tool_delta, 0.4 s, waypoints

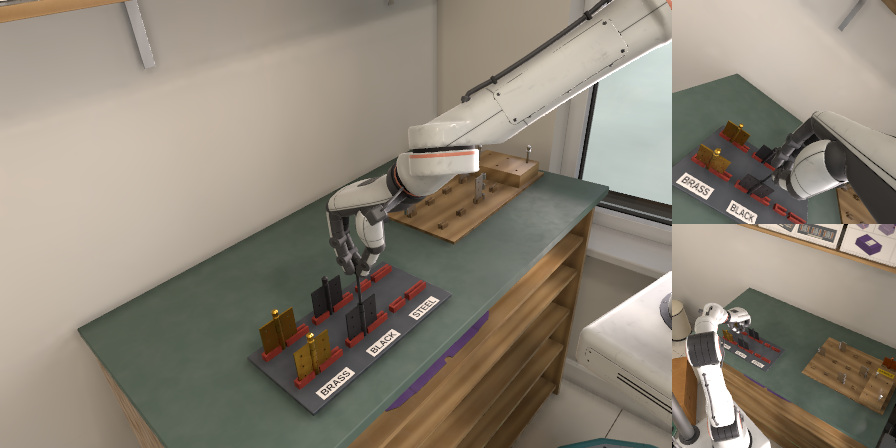R -15 490 680, -8 99 8, -69 -11 71, 0, tips 23 54 176, 34 75 178, 9 75 178, -14 61 79, -31 60 72. Base. Camera 671, -6 51 86, 99 11 0

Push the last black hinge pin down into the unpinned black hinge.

R500499510501499500500t500510498i498494497m499494497r500500500l501499500 B500500500
